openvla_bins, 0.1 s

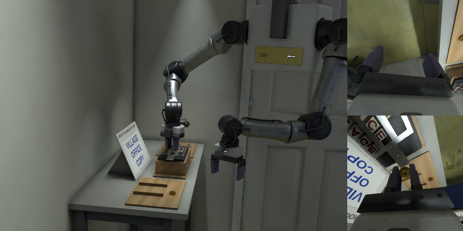R -8 144 1748, -4 98 19, 88 12 -46, 22. L 195 209 1420, -3 98 20, -79 -15 60, 94. Base. Camera 612, 3 -98 -19

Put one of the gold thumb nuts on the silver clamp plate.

128 128 132 129 118 125 2 128 128 128 128 128 128 255 128 128 128
